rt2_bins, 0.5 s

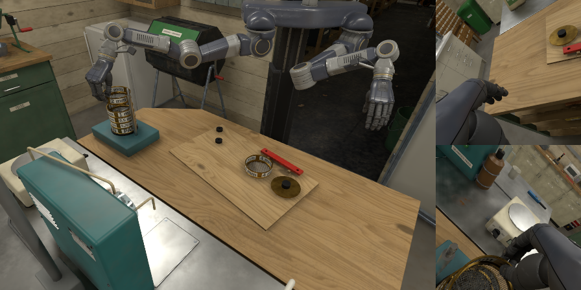R 315 -821 1092, 0 0 -100, 86 -51 0, 0, tips 15 43 124, 22 56 125, 6 52 124, -10 42 56, -22 41 51. L 451 141 1069, 0 0 -100, -94 34 0, 96, tips 15 12 123, 21 -106 124, 4 -106 125, -13 -107 122, -28 -104 102. Base. Camera 1277 -480 1593, -79 7 -61, 7 100 2

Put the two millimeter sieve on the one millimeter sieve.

0 129 128 123 123 119 128 255 128 128 128 128 128 128 128 128 128 128 128 128 128 128 128 128 128 128 128 128 128 0 128 128 128 128 128 128 128 128 128 128 128 128 128 128 128 128 128 128
